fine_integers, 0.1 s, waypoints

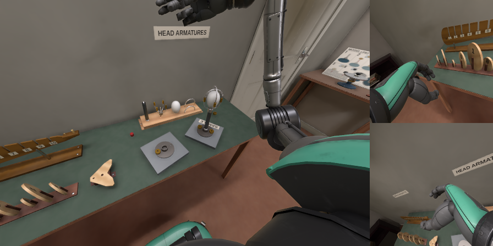R 503 -184 540, 7 94 -33, 100 -8 -3, 75, tips 15 1 124, 24 89 126, 6 93 125, -10 40 66, -21 39 60. L 280 577 102, 40 -3 -92, -67 -69 -27, 35, tips 15 -22 124, 24 -72 125, 6 -72 126, -10 -40 66, -22 -39 60. Base. Head -27 38. Camera 128 -39 547, 62 -36 -69, -45 -89 5
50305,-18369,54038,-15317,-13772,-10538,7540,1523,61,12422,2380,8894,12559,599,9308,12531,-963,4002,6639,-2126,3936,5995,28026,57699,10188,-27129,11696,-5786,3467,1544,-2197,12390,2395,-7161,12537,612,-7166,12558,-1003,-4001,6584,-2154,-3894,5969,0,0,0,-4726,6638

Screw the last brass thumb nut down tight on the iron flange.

52649,-23381,47746,-16912,-14519,-9795,4730,1519,1688,12428,2381,7790,12560,598,7732,12533,-976,4033,6631,-2071,3910,5917,28017,57619,10104,-27150,11711,-5733,3371,1537,-2162,12402,2399,-7167,12535,609,-7163,12561,-1029,-4011,6478,-2120,-3936,5821,14,31,1,-4644,6632
